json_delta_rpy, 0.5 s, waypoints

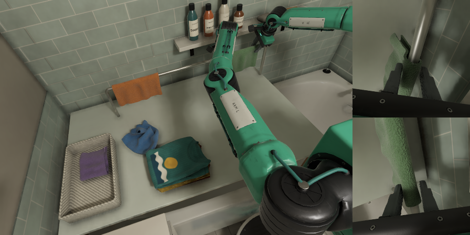R 876 -193 200, 43 9 -90, 90 -4 43, 30. L 882 0 196, 42 -9 -90, 91 4 41, 32. Base. Camera 4 440 820, 66 -10 -74, -29 -95 -13

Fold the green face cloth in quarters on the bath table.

{"right": {"position": {"x": 0.0, "y": 0.2, "z": -0.2}, "rotation": {"roll": 0.1, "pitch": -0.2, "yaw": 0.0}, "grip": 0.22}, "left": {"position": {"x": -0.7, "y": 0.8, "z": -0.6}, "rotation": {"roll": 0.1, "pitch": -0.2, "yaw": -0.1}, "grip": 0.24}, "base": {"forward": 0.0, "left": -0.2, "turn_left": 0.0}}
